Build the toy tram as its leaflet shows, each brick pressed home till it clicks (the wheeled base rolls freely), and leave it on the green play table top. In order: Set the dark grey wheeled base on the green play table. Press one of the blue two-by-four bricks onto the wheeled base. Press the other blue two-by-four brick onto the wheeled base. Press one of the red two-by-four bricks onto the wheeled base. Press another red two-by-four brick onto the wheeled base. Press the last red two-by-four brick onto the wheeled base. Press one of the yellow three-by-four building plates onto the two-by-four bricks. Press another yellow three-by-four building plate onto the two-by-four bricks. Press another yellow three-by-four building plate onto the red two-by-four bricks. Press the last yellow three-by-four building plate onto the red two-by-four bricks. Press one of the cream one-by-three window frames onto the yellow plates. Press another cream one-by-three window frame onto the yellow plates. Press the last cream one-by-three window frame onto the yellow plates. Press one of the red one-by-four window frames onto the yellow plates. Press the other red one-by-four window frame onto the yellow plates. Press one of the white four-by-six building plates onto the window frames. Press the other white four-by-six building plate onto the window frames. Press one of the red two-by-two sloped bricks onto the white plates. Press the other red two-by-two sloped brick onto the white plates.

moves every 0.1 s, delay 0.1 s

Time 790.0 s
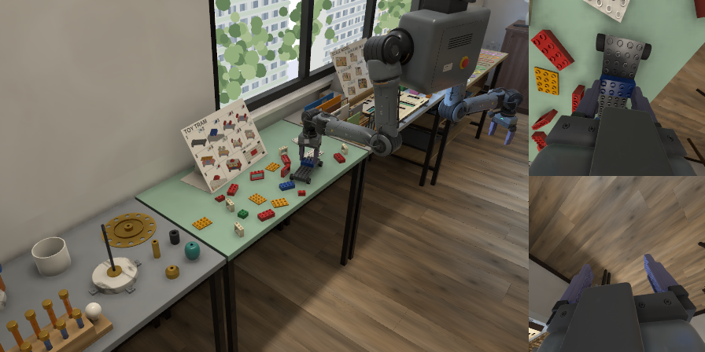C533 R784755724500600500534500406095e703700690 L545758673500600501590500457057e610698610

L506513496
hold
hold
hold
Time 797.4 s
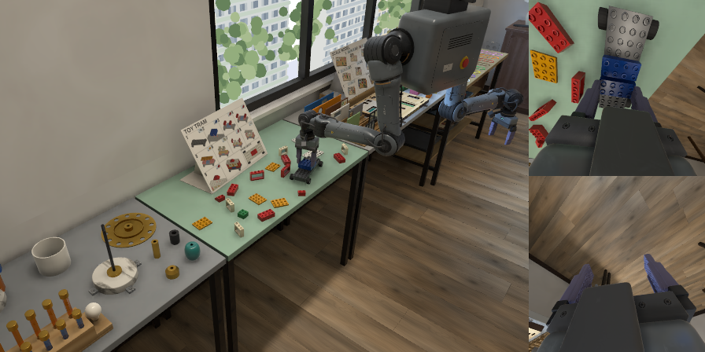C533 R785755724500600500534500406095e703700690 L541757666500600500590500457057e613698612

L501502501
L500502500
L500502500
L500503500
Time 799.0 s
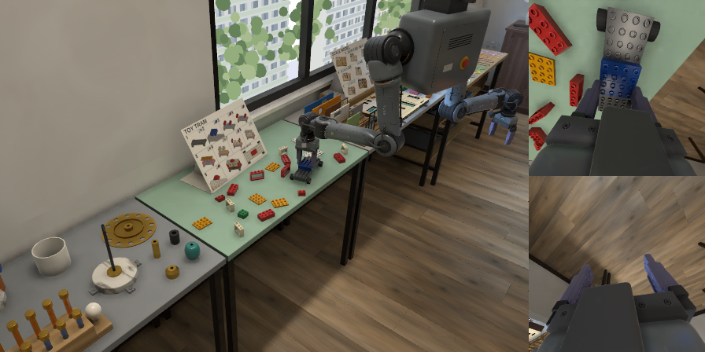C533 R785755724500600500534500406095e703700690 L542759666500600500590500457057e613698611

hold
hold
L500499500500500500510
L497491496500499500500
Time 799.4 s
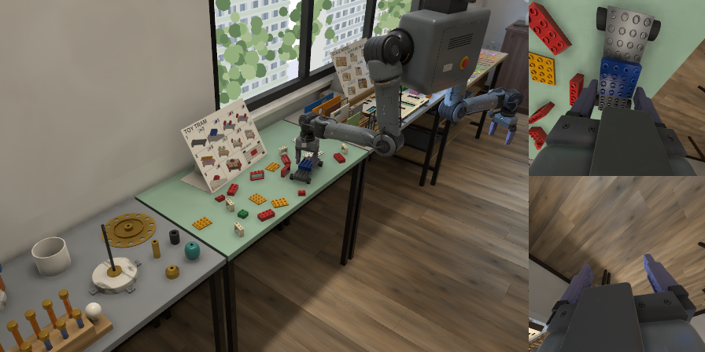C533 R785755724500600500534500406095e703700690 L541759666500600499590500457067e612698611

L493484488501497500500
L483486472501491500500
L474493456500486500500
L469498447499482500500
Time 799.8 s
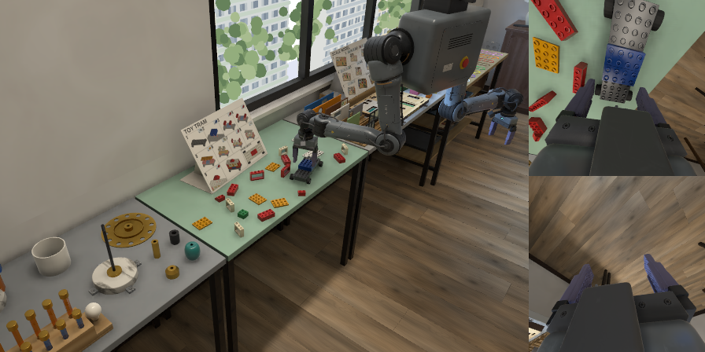C533 R785755724500600500534500406095e703700690 L538754660500600500593500463077e615698613

L468501445499478500500
L467502445500476500500
L467502444500475500500
L467502444499475500500
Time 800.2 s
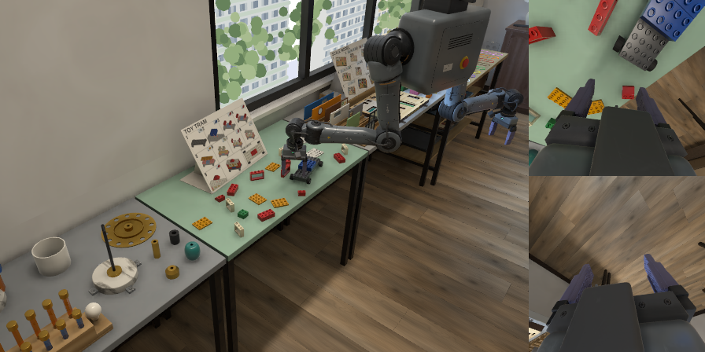C533 R785755724500600500534500406095e703700690 L524754636500600500600500494077e613699621

L466502443499475501500
L466502443499476501500
L466501444499477500500
L467501447499479500500
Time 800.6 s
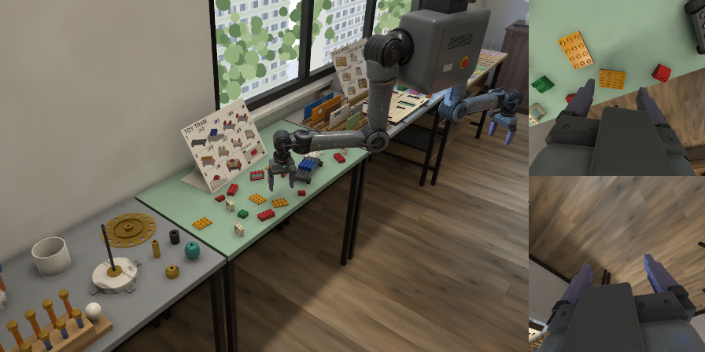C533 R785755724500600500534500406095e703700690 L510755611500600500595500531077e600700623

L470501451499483501500
L478501463500489501500
L487500477500493500500
L494500490
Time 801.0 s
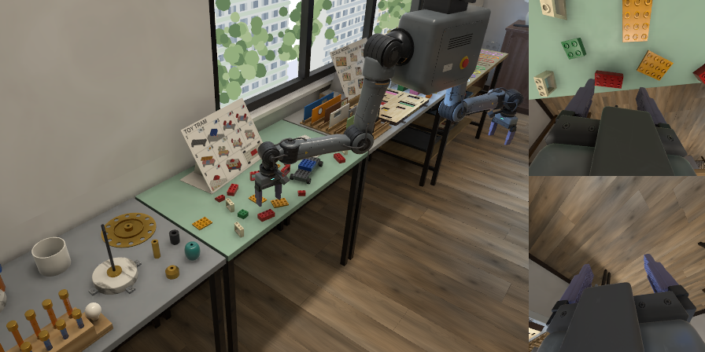C533 R785755724500600500534500406095e703700690 L498755590500600500584500554077e584699618

L498500496
L499500499
hold
hold
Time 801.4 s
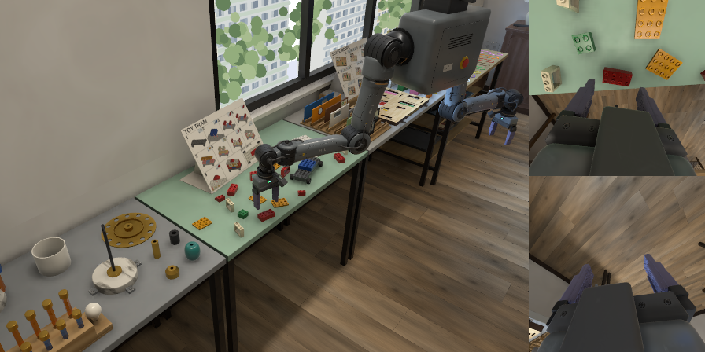C533 R785755724500600500534500406095e703700690 L496755587500600500583500556077e582699617

hold
L501508500
L501517500
L501522500
L500521500500500500488
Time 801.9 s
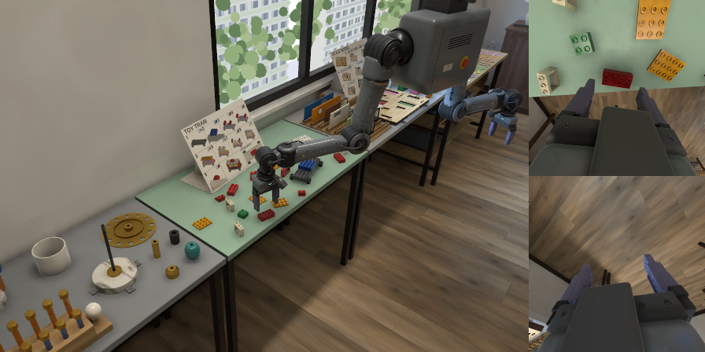C533 R785755724500600500534500406095e703700690 L496759587500600500583500556077e582699617

L500516500
L500510500
L500505500
hold
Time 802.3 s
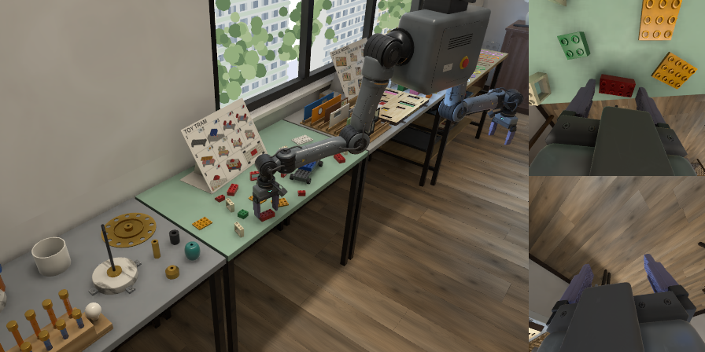C533 R785755724500600500534500406095e703700690 L496766587500600500583500556068e581699617

hold
L500500500500500500460
L500500500500500500460
L500500500500500500490
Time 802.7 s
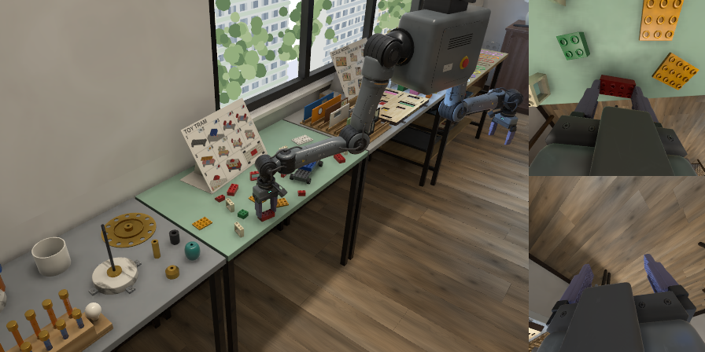C533 R785755724500600500534500406095e703700690 L496767587500600500583500556057e581699617

L500500500500500500490
L500500500500500500490
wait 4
L501489502
L504478507500502500500
L512474521500507500500
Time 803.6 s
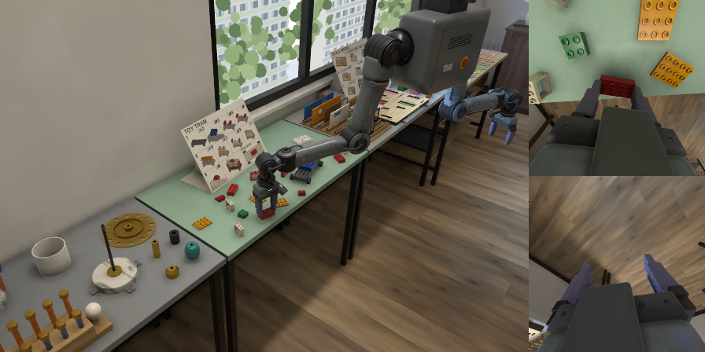C533 R785755724500600500534500406095e703700690 L497763588500600500583500556057e581699617

L521474536500512500500
L528481546500517500500
L531489550500521500500e538501507
L531493552500524500500
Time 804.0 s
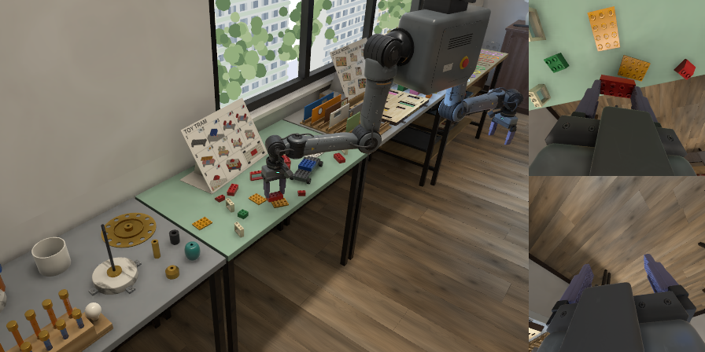C533 R785755724500600500534500406095e703700690 L506753604500600499593501537057e593700621

L531495553500526499500
L531496553501526499500
L531496553501526500500
L531496553501526500500
